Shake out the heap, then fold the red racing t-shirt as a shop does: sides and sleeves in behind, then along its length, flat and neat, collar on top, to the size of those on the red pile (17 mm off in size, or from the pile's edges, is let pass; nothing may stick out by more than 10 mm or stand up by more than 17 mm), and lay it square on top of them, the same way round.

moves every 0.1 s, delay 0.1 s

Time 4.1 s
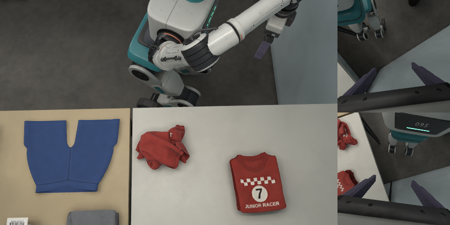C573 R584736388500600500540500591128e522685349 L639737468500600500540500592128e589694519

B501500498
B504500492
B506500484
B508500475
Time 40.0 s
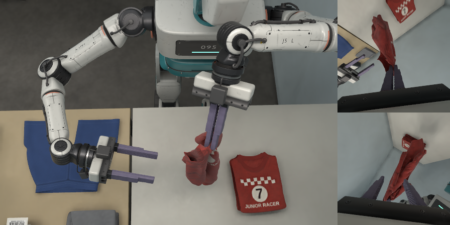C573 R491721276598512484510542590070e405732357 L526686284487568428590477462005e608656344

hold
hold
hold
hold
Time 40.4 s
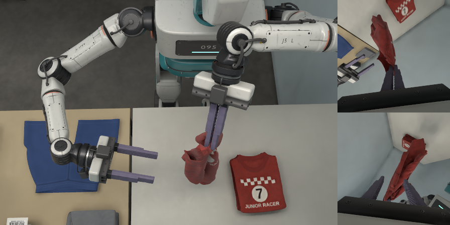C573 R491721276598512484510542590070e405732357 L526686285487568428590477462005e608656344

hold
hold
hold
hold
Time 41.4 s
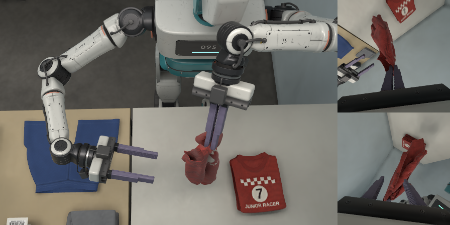C573 R491721276598512484510541591070e405732357 L526686285487568428589477462005e608656343

R513502503506499498500e505511497
R517503503508499497500e507511494
R520503502509499497487
R523504502510499496480
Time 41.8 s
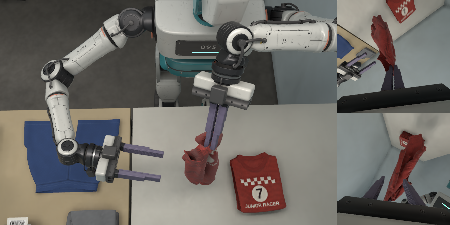C573 R498722277599510486510532594057e408737354 L526686285487568428590477462005e608655343

R525503502511498496500
R524502501510498496497
R524502500506499498500
R524502499
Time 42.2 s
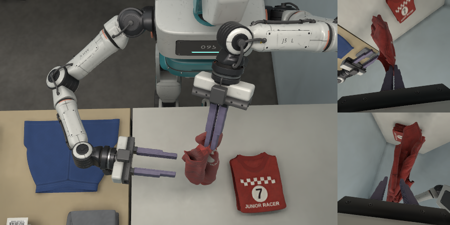C573 R508723278599506490509517598044e412740350 L526686285487568428590477462005e608655343

R521501498
R518501498e505500493
R514501498
R510500499500500500497
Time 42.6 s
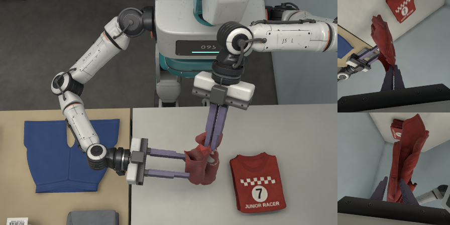C573 R517724277599506490509516598044e415740346 L526686285487568428589477462005e608656343

hold
R501500500
R500500500500500500497
R500500500500500500460
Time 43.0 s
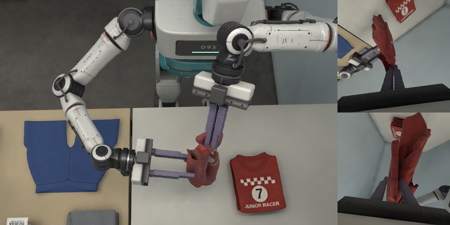C573 R519724277599506490509516598041e415740346 L526686285487568428589477462005e608656344

hold
hold
hold
hold
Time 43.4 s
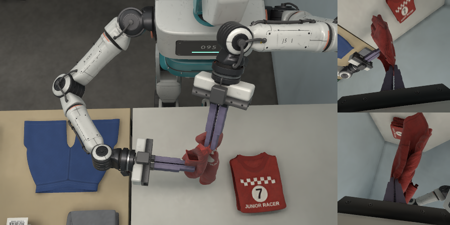C573 R519724277599506490509516598002e415740346 L526686285487568428589477462005e608656344

hold
hold
hold
hold
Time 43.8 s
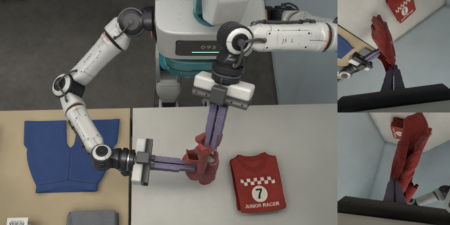C573 R519724277599506490509516598002e415740346 L526686285487568428589477462005e608656344

hold
hold
hold
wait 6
R496498500500501502500 L501500500500502500500
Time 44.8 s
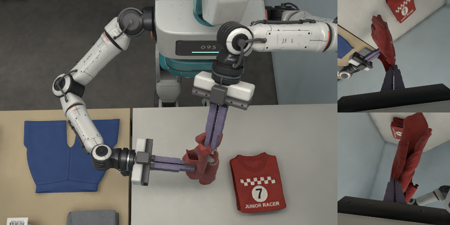C573 R519724277599506490509516598002e415740346 L526686285487568428589477462005e608656344

R492495501500502504500 L502501500500504500500
R487491502499502507500 L504501500500506501500
R483488503498502510500 L505500500501507502500
R480486502498503512500 L506501499502509502500
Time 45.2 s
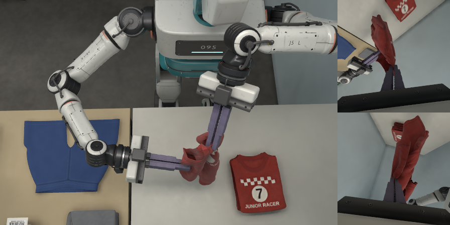C573 R514720277598516487510518598002e411734348 L528686284479568430586479454005e614658343

R479484503499504514500 L506502499502511502500
R480483503498504514500 L506502499501512502500
R481483503498504514500 L506502499501512502500
R483484503498504514500e496472501 L506502499502511502500
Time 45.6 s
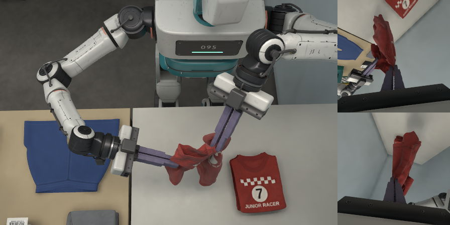C573 R505713279591536480512523597002e408723349 L531687284465569436577482439004e624665341

R486484503498504514500e500474497 L505502499502511502500
R489483503498504514500e503478494 L505502499502512502500
R492483502498504514500e506477492 L505502500502512503500
R495484502497504514500e507476492 L505503500501511503500
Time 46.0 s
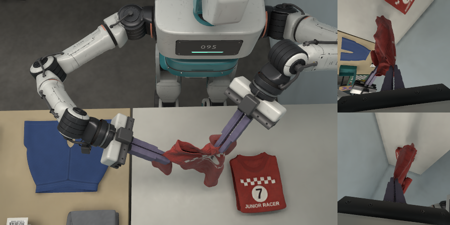C573 R499706280580554473512529595002e408712347 L533688284452569446565487426004e631672339

R498484503496504513500 L504503500501511502500
R500483503495505512500 L504502499502512502500
R500483503494505512500 L503502500501512502500
R501483503494505513500 L504503500500511502500e509512499
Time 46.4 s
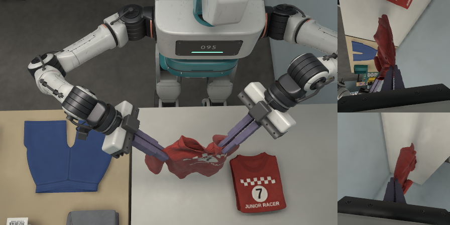C573 R499698281565566463513538592002e412702344 L535689284441568456552490415004e636680338

R501484503494505513500 L503503500498511502500
R501484503494505512500 L503504500497511503500
R501483502494505512500 L503504500496511503500
R501483502494505512500 L503503500495510503500
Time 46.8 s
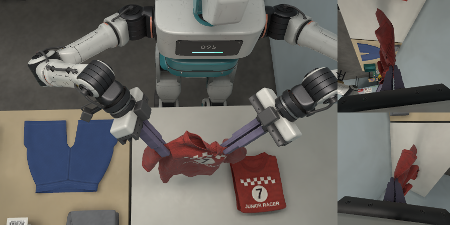C573 R499691282548574452511549587002e418691342 L536691283432564464537488408004e640686337

R502483503493505512500 L502503501495510503500
R502483503493505512500 L502503501495510503500
R503484502494505512500 L502504500496510503500
R503485502495505511500 L502504499496510503500
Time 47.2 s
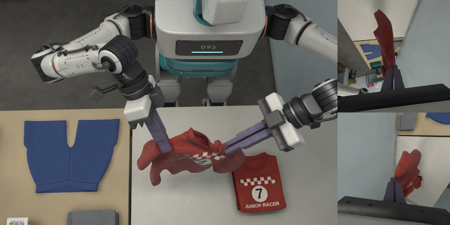C573 R500683283530576442508559581002e425681340 L537692284424558471523482404004e643693337

R503487502495504510500 L502503499496508502500
R502490501496503507500 L501502500497506501500
R501494501497502505500 L500502501498504501536
R501497500
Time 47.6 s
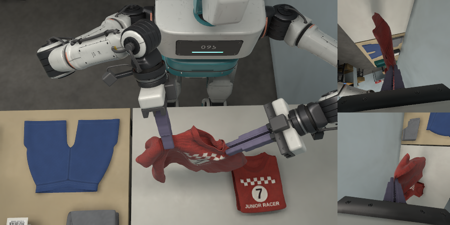C573 R501679284518575436505564577002e431674340 L538694284420554476514478403004e644697336

L500500500500501500500
hold
R500500501500500500500
hold
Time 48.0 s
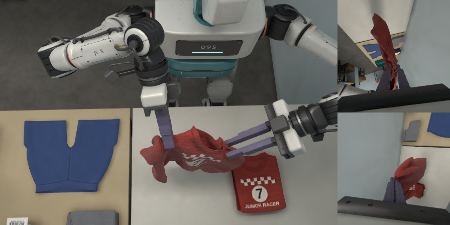C573 R501679284517575436504564577002e431674340 L538694284419554477513478403040e644697336

hold
hold
L501500500500500500504
R500499500 L506502501500500501500
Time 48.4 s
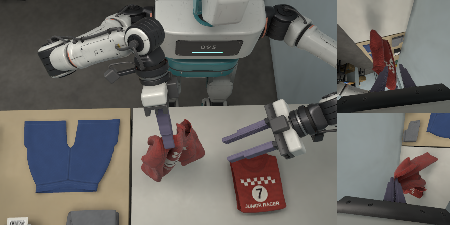C573 R501679284517575436504564577002e431674340 L538694284419554477513478403044e644697336

R501498500500500501500 L514503501501501503510e511507509
R502497501e503494503 L522506500502502505500e516513513
R502497501500501501500 L528509500503502507513
R501496502500501501500 L528512501503503508500
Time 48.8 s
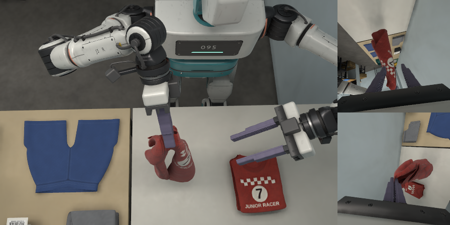C573 R502678285516575436504564577002e432672341 L547696284415549480513482403067e650703341

R501496502500500502500 L525516501503504509503
R502495502500500502500 L517520500504503510500
R502495502500501502500e504491504 L509522500504503510500
R501495502e503490507 L505525501504504509500
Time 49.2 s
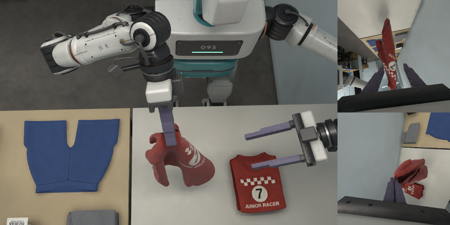C573 R503676285513576436503564577002e435669341 L555705284408537486510489401070e656714348

R501495502499501501500e502491506 L504529501504504509500
R502496501500500502500e504493504 L503534502504504510500
R502496501500500502500 L502536502504503510500
R502496502 L501535502503503509500
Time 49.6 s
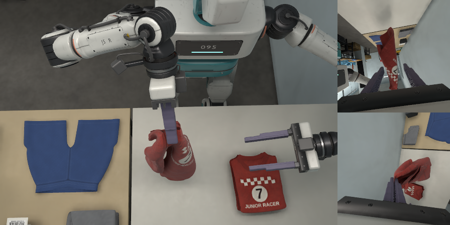C573 R503674286511576436502564577002e436666343 L556719285403523494505496400070e658724351

R501496502500501501500e503493505 L501531501503503507500e496528503
R501497501e502492507 L500525501502502505500e494527501
R501498501500500501500e501494506 L500518501502501503500e495520502
L500509501501501502500
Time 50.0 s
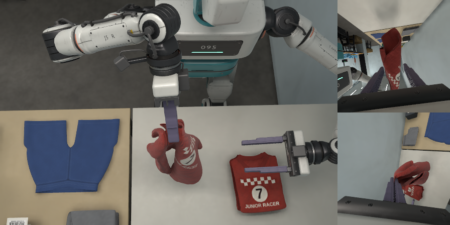C573 R504672287509577436501564577002e437663345 L556730285401514498503500400070e656735353

hold
hold
hold
hold
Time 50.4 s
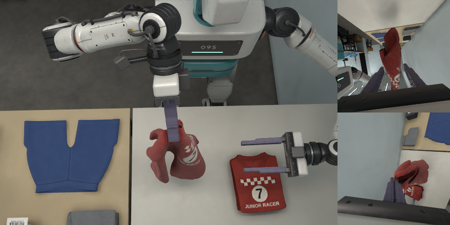C573 R504672287509576436501564577002e437663346 L556731285401513498502500400070e656736353

hold
hold
hold
hold
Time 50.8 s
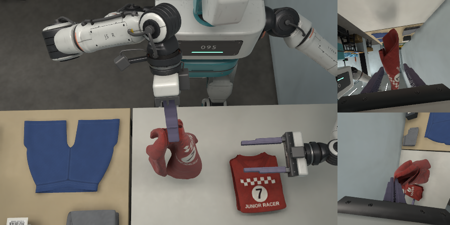C573 R504672287509576436501564577002e437663346 L556731285401514498502500400070e656736353

hold
hold
hold
hold
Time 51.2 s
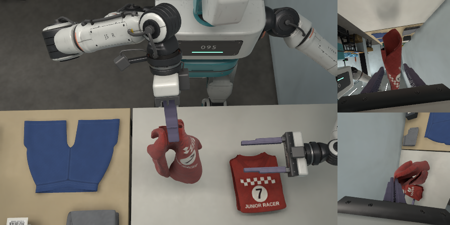C573 R504672287509576436501564577002e437663346 L556731285401514498502500400070e656736353

hold
hold
hold
hold
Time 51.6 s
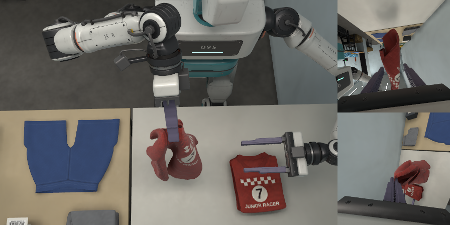C573 R504672287509576436501564577002e437663346 L556731285401514498502500400070e656736353

hold
hold
hold
hold
